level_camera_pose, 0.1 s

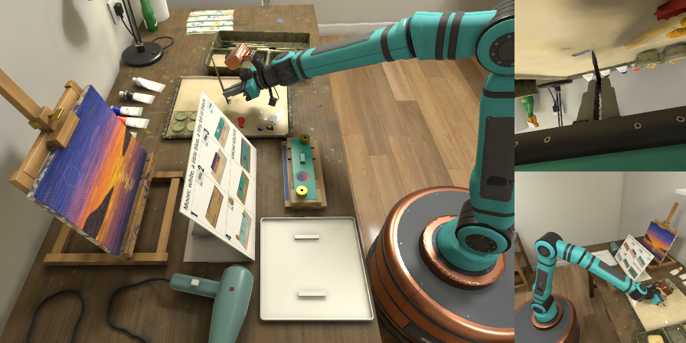R -126 706 905, -87 47 13, -15 0 -99, 6. Base. Camera 763, -3 78 62, 100 4 0
R469677476413547513485500401006 B500500500

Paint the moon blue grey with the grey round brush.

R468677477413547513485500401000
